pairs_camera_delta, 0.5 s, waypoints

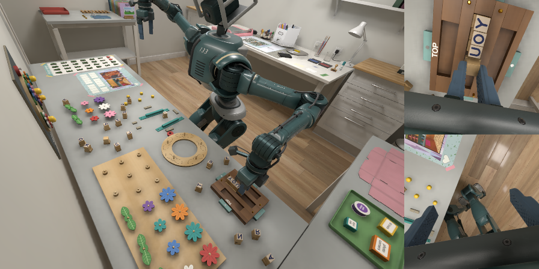R -315 -570 1051, -13 73 67, 22 -64 74, 110. L 146 188 642, -13 74 66, 76 -35 55, 17. Base. Camera 598, 13 -74 -66

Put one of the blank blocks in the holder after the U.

R: position x=+0 y=+0 z=+0 | L: position x=-3 y=+1 z=+5 rotation rx=-0.1 ry=-0.1 rz=-0.1 grip=-7 | base forward=+0 left=+0 turn_left=+0.0
